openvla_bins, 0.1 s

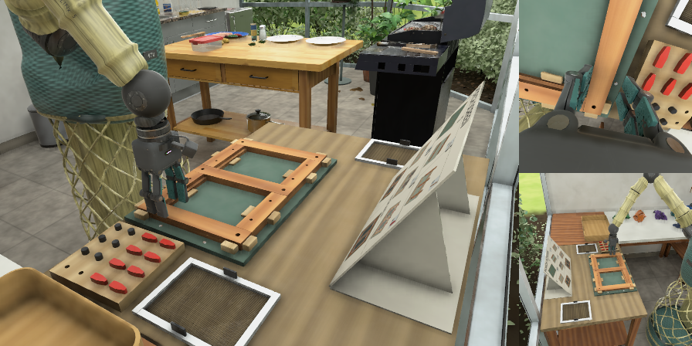R -196 57 813, 5 88 48, -52 43 -74, 52. Base. Camera 493, -5 -88 -48

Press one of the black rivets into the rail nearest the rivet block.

118 132 121 128 126 127 63 128 128 128
